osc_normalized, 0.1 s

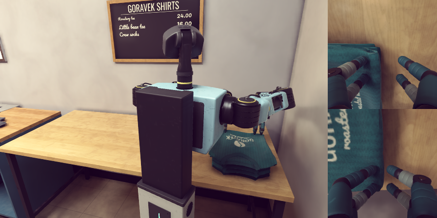R 603 -232 94, -1 0 -100, 97 24 -1, 17, tips 19 -18 130, 19 15 130, -19 15 129, -19 -16 130. L 554 -28 94, -1 0 -100, 97 24 -1, 52, tips 19 34 131, 19 -34 131, -19 -34 131, -19 34 131. Base. Camera -666 -364 668, 79 51 -34, 53 -85 -3

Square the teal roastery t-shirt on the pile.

[-0.003, 0.000, 0.048, -0.003, -0.024, 0.000, 0.20, 0.000, -0.068, 0.006, 0.000, 0.072, 0.003, 0.000, 0.077, 0.007, 0.000, -0.069, 0.000, -0.009, 0.001, 0.050, 0.010, -0.005, -0.001, -0.26, 0.000, 0.000, 0.000, 0.000, 0.000, 0.000, 0.000, 0.000, 0.000, 0.000, 0.000, 0.000, 0.000, 0.000, 0.000]
